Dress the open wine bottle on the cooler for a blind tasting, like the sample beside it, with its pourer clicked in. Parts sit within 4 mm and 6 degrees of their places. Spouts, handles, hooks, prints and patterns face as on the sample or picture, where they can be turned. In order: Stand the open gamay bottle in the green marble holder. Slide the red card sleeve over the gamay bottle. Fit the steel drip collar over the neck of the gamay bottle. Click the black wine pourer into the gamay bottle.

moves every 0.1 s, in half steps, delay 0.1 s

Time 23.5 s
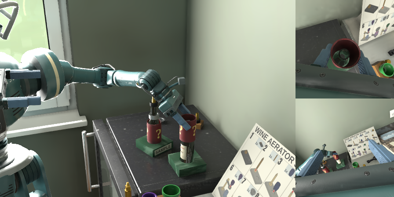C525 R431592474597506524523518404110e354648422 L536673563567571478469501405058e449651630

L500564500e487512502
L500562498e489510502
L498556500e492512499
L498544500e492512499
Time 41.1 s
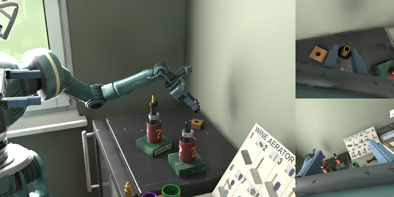C525 R431592474597506524523518404110e354648422 L548677617570571490486500401031e441668623

L483442412
L483444410e526490490
L484446408500500500500
L482450405
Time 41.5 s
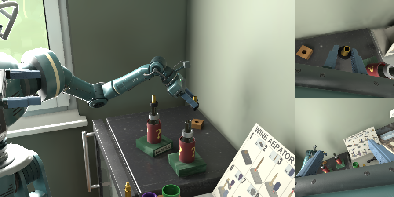C525 R431592474597506524523518404110e354648422 L544665598570571490485500401031e445666622

L480458403
L480464403
L485476414
L486486431
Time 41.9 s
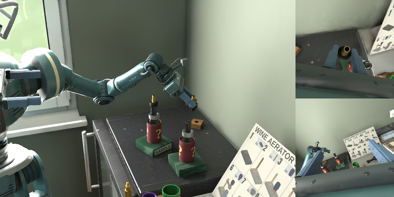C525 R431592474597506524523518404110e354648422 L540657578570570490486501401031e453661620

L491496450
L494500466
L496502479
L496502487
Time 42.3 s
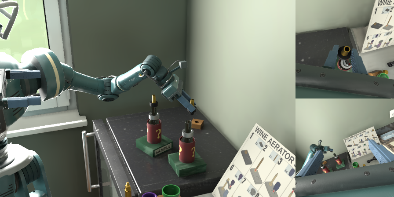C525 R431592474597506524523518404110e354648422 L539656569570571490486500401031e456659619

L499502494
hold
hold
hold
